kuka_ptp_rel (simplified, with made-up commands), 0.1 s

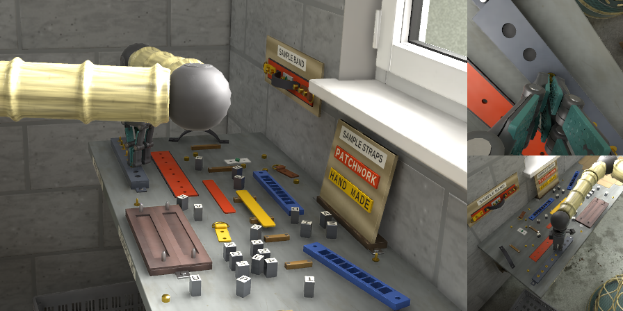R joints 89 27 85 115 -92 -86 63, 598 48 38, -1 0 -100, -43 90 0, 4. Torso joints 488. Camera 88 -1552 612, 41 86 -32, 91 -42 4

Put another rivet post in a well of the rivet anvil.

PTP_REL {A1 0.00, A2 0.06, A3 -0.01, A4 0.00, A5 0.05, A6 0.03, A7 -0.05}
GRIP(18.6)
